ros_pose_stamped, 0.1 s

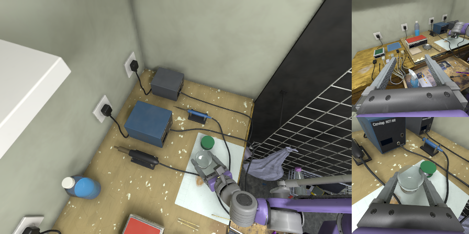R 510 -224 855, 59 -58 -56, -70 -72 0, 61. L 158 363 1051, 91 -30 -28, -32 -95 -4, 80. Camera 535 -9 1564, 16 -44 -89, -94 -34 -1
right_pose: {position: {x: 0.5105, y: -0.2240, z: 0.8545}, orientation: {x: 0.819, y: -0.332, z: 0.434, w: 0.177}}
right_gripper: {position: 0.0611}
left_pose: {position: {x: 0.1583, y: 0.3630, z: 1.0511}, orientation: {x: 0.788, y: -0.143, z: 0.593, w: 0.082}}
left_gripper: {position: 0.0800}

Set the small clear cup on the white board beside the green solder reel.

right_pose: {position: {x: 0.5104, y: -0.2239, z: 0.8547}, orientation: {x: 0.819, y: -0.332, z: 0.434, w: 0.177}}
right_gripper: {position: 0.0711}
